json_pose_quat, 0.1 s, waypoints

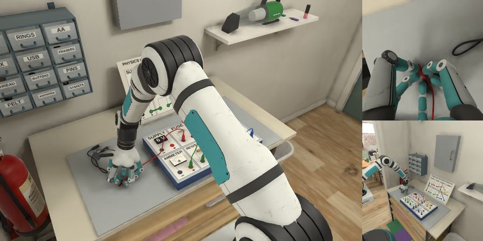R 601 110 17, -14 26 -96, 45 -85 -29, 36, tips 0 -26 132, 12 -4 139, 15 21 133, -15 21 133, -13 -4 140. Base. Camera -35 255 811, 66 -41 -63, -52 -85 1
{"arm": {"position": [0.601, 0.110, 0.017], "rotation": [0.143, -0.960, -0.237, 0.035], "gripper": 0.036, "thumb": [0.000, -0.026, 0.132], "index": [0.012, -0.004, 0.139], "middle": [0.015, 0.021, 0.133], "ring": [-0.015, 0.021, 0.133], "little": [-0.013, -0.004, 0.140]}, "base": [0.000, 0.000, 0.000]}

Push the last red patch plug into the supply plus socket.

{"arm": {"rotation": [0.143, -0.962, -0.231, 0.033], "gripper": 0.035, "thumb": [0.000, -0.025, 0.132], "index": [0.010, -0.003, 0.138], "middle": [0.016, 0.021, 0.133], "ring": [-0.016, 0.021, 0.133], "little": [-0.010, -0.003, 0.139]}, "base": [0.000, 0.000, 0.001]}
